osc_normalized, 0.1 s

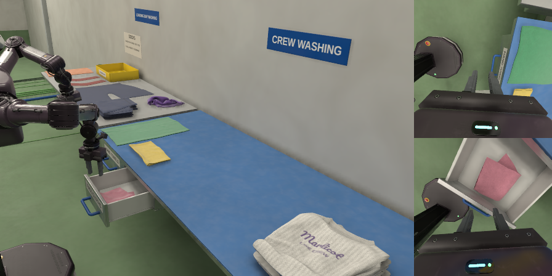R 373 -246 859, 2 0 -100, 62 -79 1, 45. L 417 192 991, 14 0 -99, 99 -2 14, 25. Base. Camera -20 -1670 1629, 53 75 -39, 82 -57 2

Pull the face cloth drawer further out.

[-0.005, -0.006, -0.023, 0.000, 0.002, 0.108, 0.19, 0.000, 0.000, 0.000, 0.000, 0.000, 0.000, 0.54, 0.000, 0.000, 0.000]
